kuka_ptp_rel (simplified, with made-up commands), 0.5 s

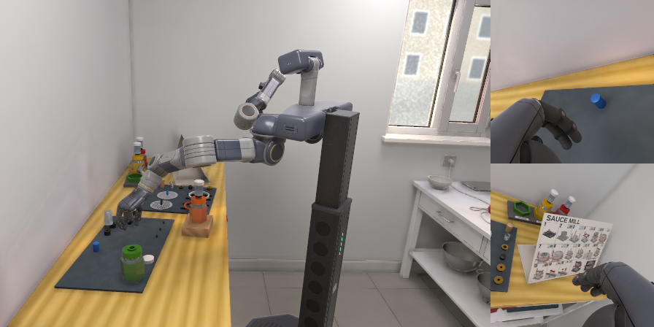R joints -36 103 47 110 -80 -115 -67, 416 -264 402, 0 0 -100, 100 0 0, 96, tips 15 -12 123, 21 106 124, 4 106 125, -13 107 122, -28 104 102. L joints 72 96 -114 92 55 -71 104, 460 505 104, 0 0 -100, -31 -95 0, 31, tips 15 -24 124, 24 -70 125, 6 -70 125, -9 -40 66, -21 -39 59. Torso joints 638. Base. Camera -497 1353 739, 48 -83 -30, -85 -52 6

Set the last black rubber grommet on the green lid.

R: PTP_REL {A1 -0.07, A2 -0.01, A3 -0.09, A4 0.13, A5 -0.06, A6 -0.05, A7 -0.06}
L: PTP_REL {A1 -20.23, A2 -6.50, A3 0.56, A4 -14.93, A5 1.06, A6 -5.23, A7 5.85}
L: GRIP(35.3)
L: SET_thumb({thumb_x 0.1, thumb_y 6.4, thumb_z 0.8})
L: SET_index({index_x 0.0, index_y -4.0, index_z -0.2})
L: SET_middle({middle_x -0.3, middle_y -4.8, middle_z 0.8})
L: SET_little({little_x 0.1, little_y 0.0, little_z 1.7})
